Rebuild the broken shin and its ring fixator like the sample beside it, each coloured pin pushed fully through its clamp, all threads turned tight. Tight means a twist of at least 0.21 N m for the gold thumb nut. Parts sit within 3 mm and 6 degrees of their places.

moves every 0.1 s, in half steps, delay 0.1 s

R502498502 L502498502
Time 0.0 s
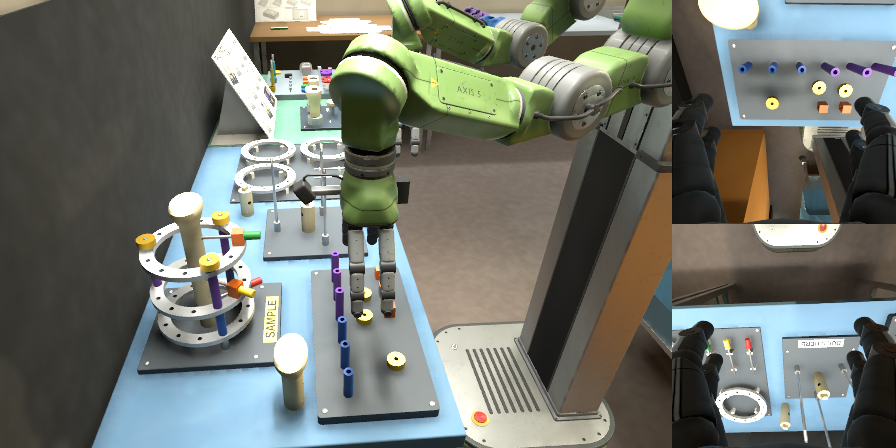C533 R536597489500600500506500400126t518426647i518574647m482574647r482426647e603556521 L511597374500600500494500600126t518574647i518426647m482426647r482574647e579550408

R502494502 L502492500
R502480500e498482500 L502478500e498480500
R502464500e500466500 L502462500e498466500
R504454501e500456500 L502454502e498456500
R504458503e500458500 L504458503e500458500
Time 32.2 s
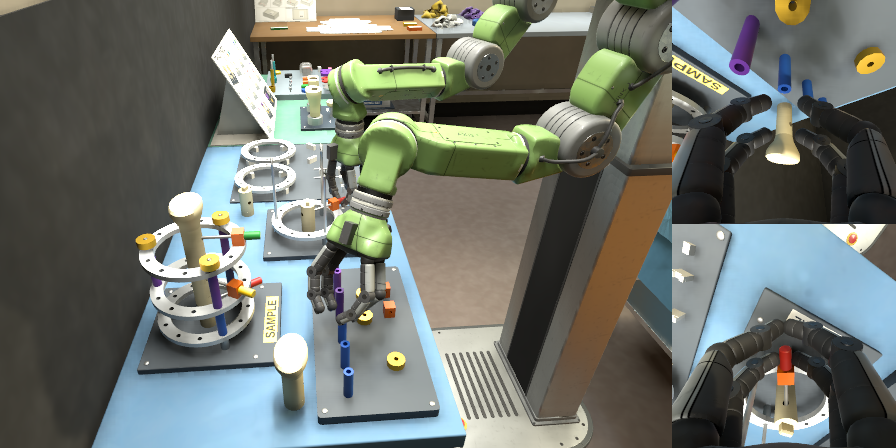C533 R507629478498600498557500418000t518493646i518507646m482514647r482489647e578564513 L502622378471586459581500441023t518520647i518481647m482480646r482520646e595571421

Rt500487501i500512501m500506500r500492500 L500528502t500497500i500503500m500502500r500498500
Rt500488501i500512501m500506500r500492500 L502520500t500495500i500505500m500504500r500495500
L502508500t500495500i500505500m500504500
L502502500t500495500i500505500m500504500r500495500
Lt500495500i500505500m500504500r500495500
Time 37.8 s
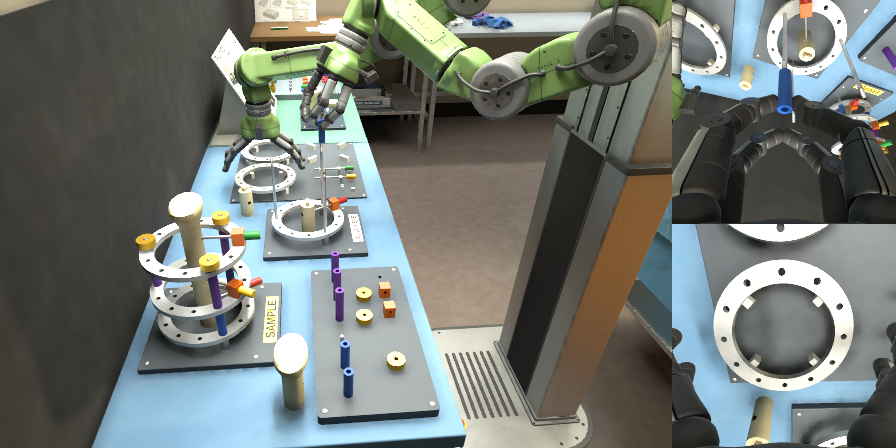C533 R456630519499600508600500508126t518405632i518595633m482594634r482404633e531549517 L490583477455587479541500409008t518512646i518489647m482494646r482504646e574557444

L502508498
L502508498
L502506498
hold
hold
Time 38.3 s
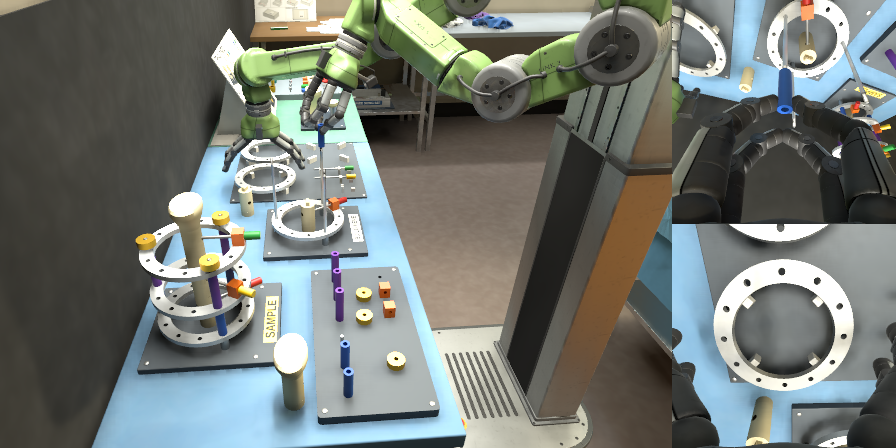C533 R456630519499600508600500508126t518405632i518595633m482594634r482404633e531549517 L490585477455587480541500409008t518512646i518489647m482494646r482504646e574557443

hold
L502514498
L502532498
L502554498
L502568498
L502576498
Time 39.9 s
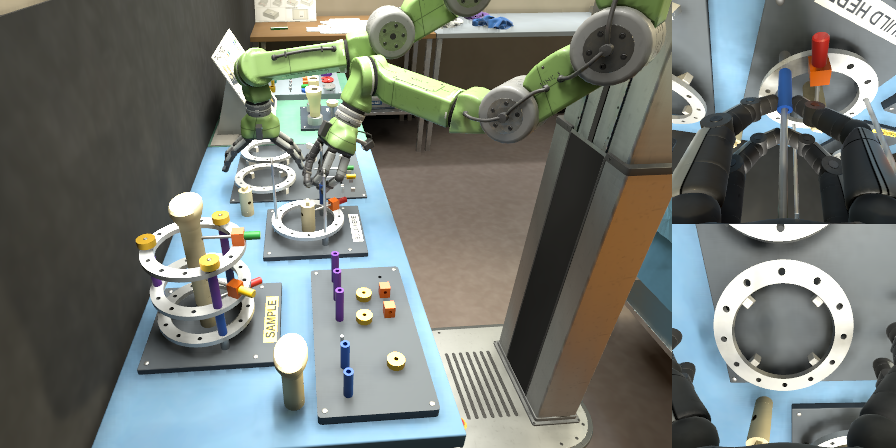C533 R456630519499600508600500508126t518405632i518595633m482594634r482404633e531549517 L490620477455587480542500409008t518512646i518489647m482494646r482504646e578565440

hold
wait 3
L500496498t500493497i500510496m500510496r500490495
Lt500500499i500501500m500501500r500499500
Lt500501500i500499500m500499500r500501500
Lt500501500i500499500m500499500r500502500
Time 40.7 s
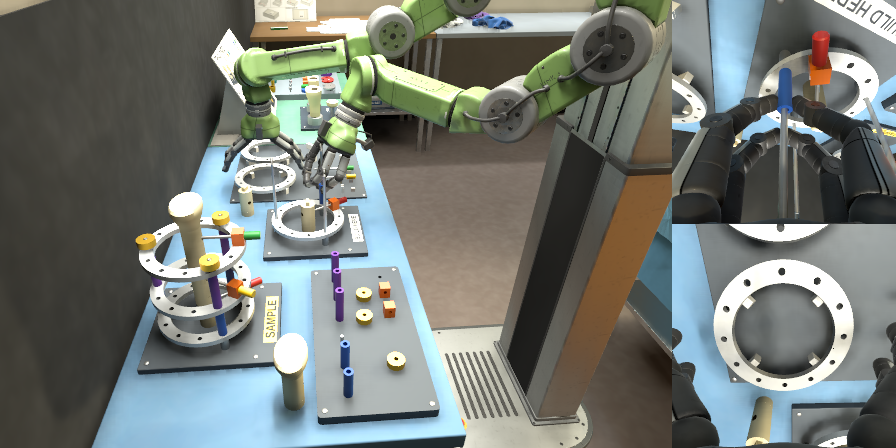C533 R456630519499600508600500508126t518405632i518595633m482594634r482404633e531549517 L490619477455587480541500409010t518514646i518488647m482493647r482505647e578565440

Lt500502500i500498499m500498499r500502499
Lt500503500i500498500m500498500r500502500
Lt500507500i500493500m500490500r500511500
L502486500t500505500i500494500m500490500r500512500
L502470500t500502500r500510500
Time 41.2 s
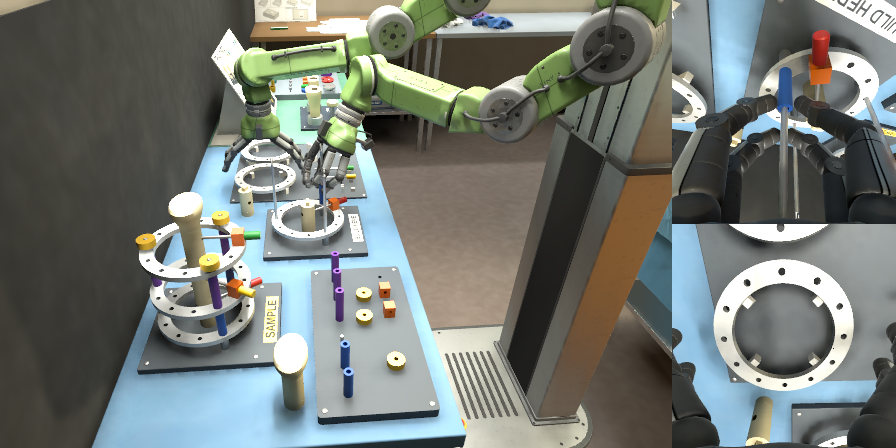C533 R456630519499600508600500508126t518405632i518595633m482594634r482404633e531549517 L490619477455587480541500409020t518519647i518483647m482487646r482512646e578565440

L502442498t500499500
L504414499
L504396499
L502390498
L505404473498498500500
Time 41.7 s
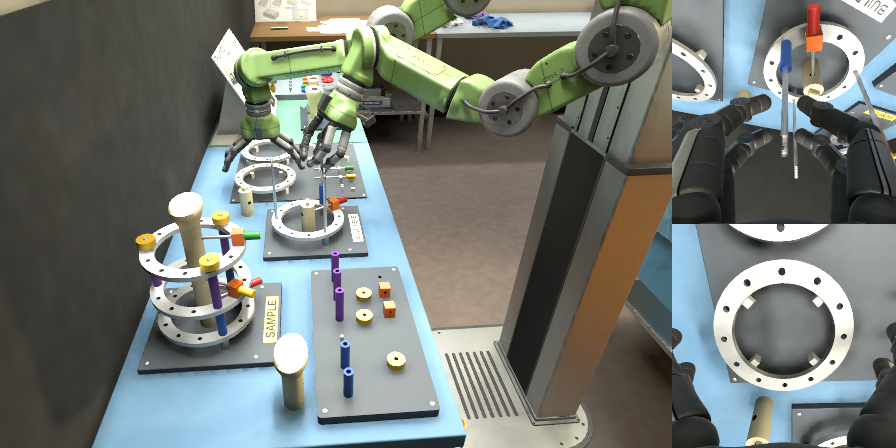C533 R456630519499600508600500508126t518405632i518595633m482594634r482404633e531549517 L490600477455587480541501409023t518519646i518480647m482481646r482519646e576561441

L508426440498494500500
L509456410500492500500
L512480394500490500500
L514496387498490500500
L514502387498490500500
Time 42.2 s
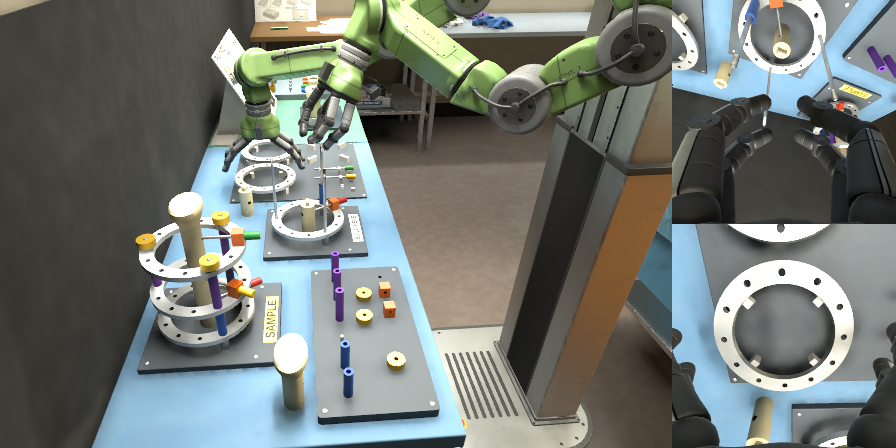C533 R456630519499600508600500508126t518405632i518595633m482594634r482404633e531549517 L492587459456587478546501411023t518519646i518480647m482481646r482519646e582561433

L512506388500490500500
L513508391500490500500
L513508391498490502500
L514508389498490502500
L514508389498492500500
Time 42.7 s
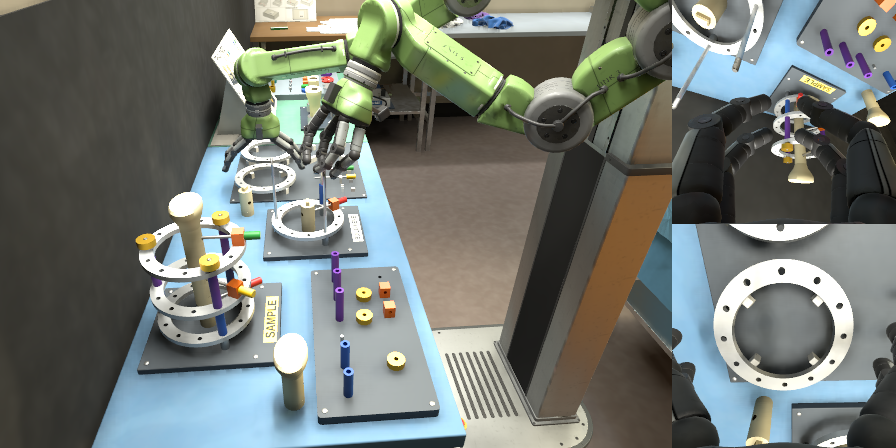C533 R456630519499600508600500508126t518405632i518595633m482594634r482404633e531549517 L495589430458587474553501415023t518519646i518480647m482481646r482519646e591563424

L513508391498492500500
L513508391498490502500
L513510391498490502500
L511510392500490502500
L511512392500490500500
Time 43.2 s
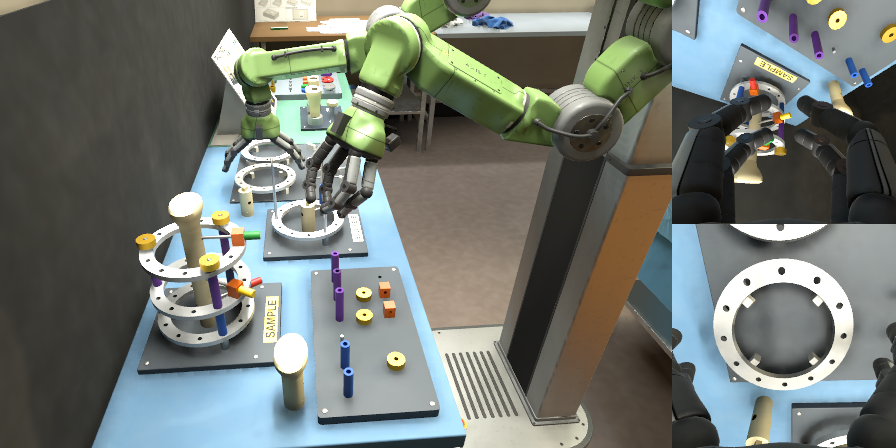C533 R456630519499600508600500508126t518405632i518595633m482594634r482404633e531549517 L499591401460587471559501419023t518519646i518480647m482481646r482519646e596564422

L513520392498490500500
L512530394498492500500
L511546402498492502500
L511562414498490502500
L509578434498490502500
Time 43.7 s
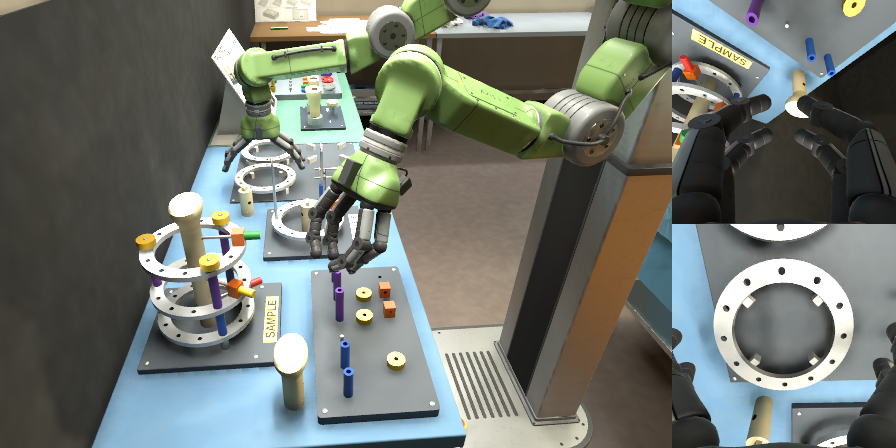C533 R456630519499600509600500508126t518405632i518595633m482594634r482404633e531549517 L501600374462587468565501424023t518519646i518480647m482481646r482519646e595567420

L504590456498490500500
L502582478
L501558494
L502532502500498502500
L502512502
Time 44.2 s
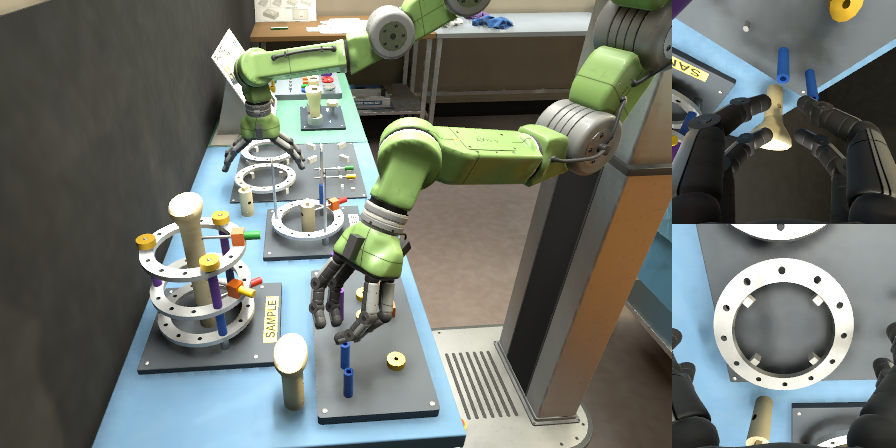C533 R456630519499600509600500508126t518405632i518595633m482594634r482404633e531549517 L502618366464587465569500428023t518519646i518480647m482481646r482519646e595569420

hold
hold
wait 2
L500498502
hold
L502500502
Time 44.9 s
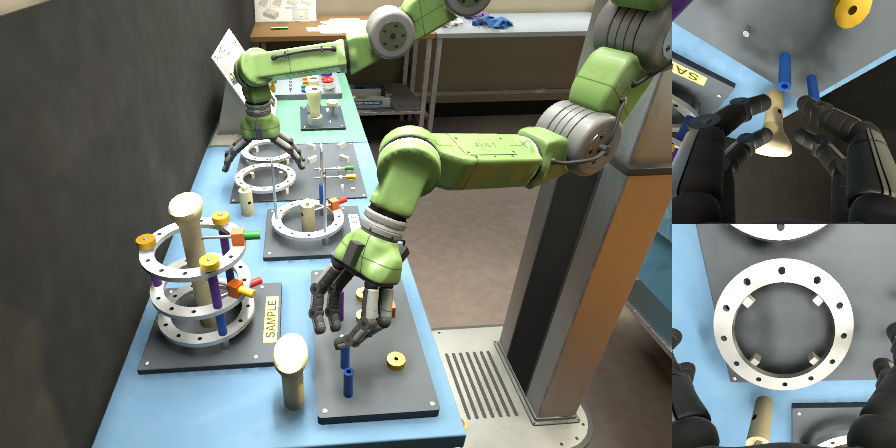C533 R456630519499600509600500508126t518405632i518595633m482594634r482404633e531549517 L502619366464586465570501429023t518519646i518480647m482481646r482519646e595569420

hold
hold
L502510500
L502524500500502498500
L502530500
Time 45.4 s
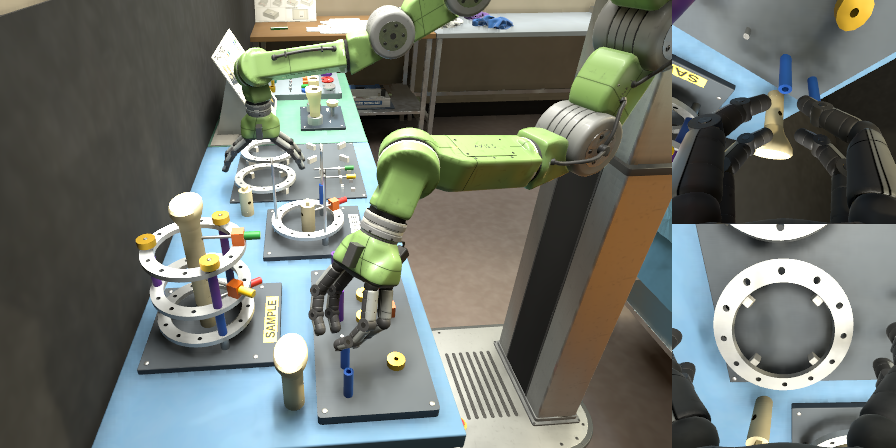C533 R456630519499600509600500508126t518405632i518595633m482594634r482404633e531549517 L502622366464587465570500428023t518519646i518480647m482481646r482519646e595570420

L500526500t500498500i500503500m500502501r500498500
L500518500t500495500i500505500m500504501r500496500
L502510500i500505500r500496500
Lt500495500i500506500m500506500r500496500
Lt500495500i500506500m500506500r500496500
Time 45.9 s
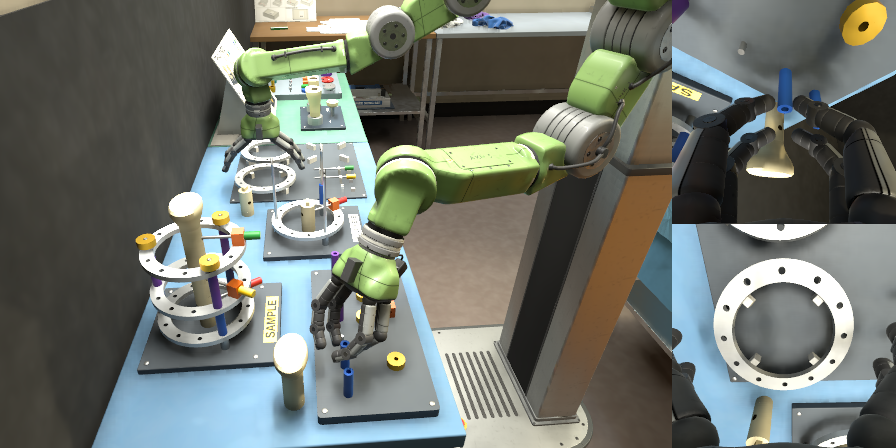C533 R456630519499600509600500508126t518405632i518595633m482594634r482404633e531549517 L502626366464587466569500428013t518514646i518485647m482485647r482515646e595570420

Lt500495500i500506500m500506500r500496500
Lt500501500i500501499m500506499r500495500
Lm500506499r500495500
Lt500501499i500500499m500506500r500495500
Lr500495500
